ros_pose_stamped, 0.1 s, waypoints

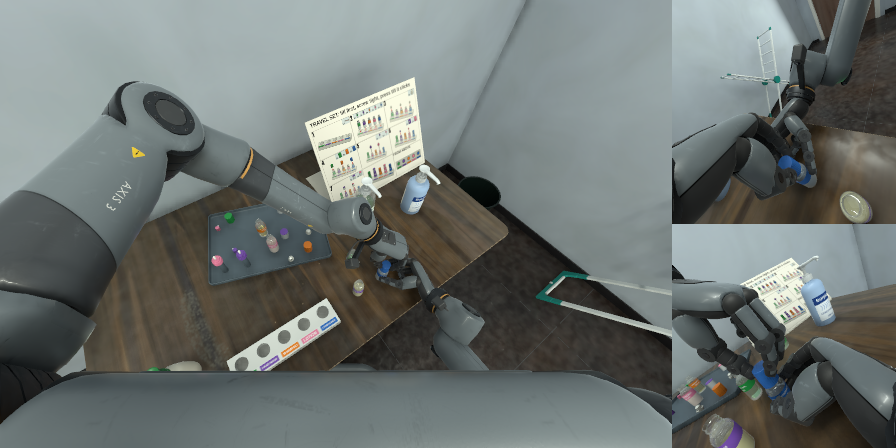R 409 -139 40, 24 89 -40, 97 -26 0, 21, tips 15 24 124, 25 62 126, 6 62 125, -14 43 57. L 407 -132 92, 1 2 -100, 4 100 2, 14, tips 18 -31 123, 25 -63 124, 6 -61 124, -13 -41 57. Base. Head 0 57. Camera 120 0 727, 55 0 -84, 0 -100 0
right_pose: {position: {x: 0.4092, y: -0.1388, z: 0.0398}, orientation: {x: -0.663, y: -0.509, z: -0.436, w: 0.334}}
right_gripper: {position: 0.0209}
right_thumb: {thumb_x: 0.0152, thumb_y: 0.0243, thumb_z: 0.1241}
right_index: {index_x: 0.0248, index_y: 0.0616, index_z: 0.1259}
right_middle: {middle_x: 0.0056, middle_y: 0.0617, middle_z: 0.1254}
right_ring: {ring_x: -0.0136, ring_y: 0.0430, ring_z: 0.0567}
left_pose: {position: {x: 0.4069, y: -0.1316, z: 0.0916}, orientation: {x: 0.018, y: 1.000, z: 0.011, w: 0.005}}
left_gripper: {position: 0.0137}
left_thumb: {thumb_x: 0.0182, thumb_y: -0.0315, thumb_z: 0.1225}
left_index: {index_x: 0.0249, index_y: -0.0627, index_z: 0.1242}
left_middle: {middle_x: 0.0056, middle_y: -0.0608, middle_z: 0.1239}
left_ring: {ring_x: -0.0134, ring_y: -0.0412, ring_z: 0.0572}
base: {forward: 0.0000, left: 0.0000, turn_left: 0.000}
head: {pan: -0.002, tilt: 0.994}

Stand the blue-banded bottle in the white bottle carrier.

right_pose: {position: {x: 0.4090, y: -0.1395, z: 0.0389}, orientation: {x: -0.663, y: -0.511, z: -0.435, w: 0.331}}
right_gripper: {position: 0.0060}
right_thumb: {thumb_x: 0.0239, thumb_y: 0.0770, thumb_z: 0.0965}
right_index: {index_x: 0.0218, index_y: 0.0314, index_z: 0.1111}
right_middle: {middle_x: 0.0056, middle_y: 0.0358, middle_z: 0.1112}
right_ring: {ring_x: -0.0135, ring_y: 0.0431, ring_z: 0.0567}
left_pose: {position: {x: 0.4065, y: -0.1322, z: 0.0918}, orientation: {x: 0.065, y: 0.998, z: 0.011, w: 0.002}}
left_gripper: {position: 0.0000}
left_thumb: {thumb_x: 0.0238, thumb_y: -0.0732, thumb_z: 0.0996}
left_index: {index_x: 0.0229, index_y: -0.0395, index_z: 0.1142}
left_middle: {middle_x: 0.0056, middle_y: -0.0391, middle_z: 0.1120}
left_ring: {ring_x: -0.0133, ring_y: -0.0412, ring_z: 0.0571}
head: {pan: -0.014, tilt: 0.982}
